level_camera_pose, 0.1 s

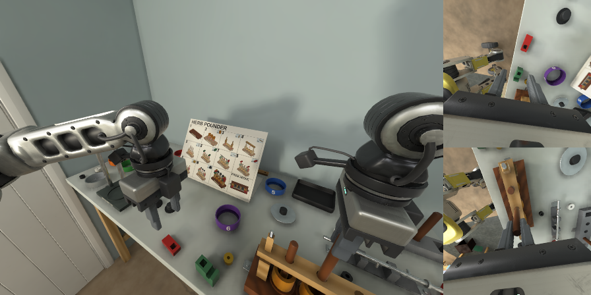R 199 255 151, 0 100 0, 51 0 86, 15. L -122 275 229, 0 100 0, 51 0 86, 43. Base. Camera 476, 0 44 90, 100 0 0
R550564288500600500551500586015 L469569307500600500551500586043 B500500500

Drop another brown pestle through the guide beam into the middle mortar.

R550568288500600500551500586000
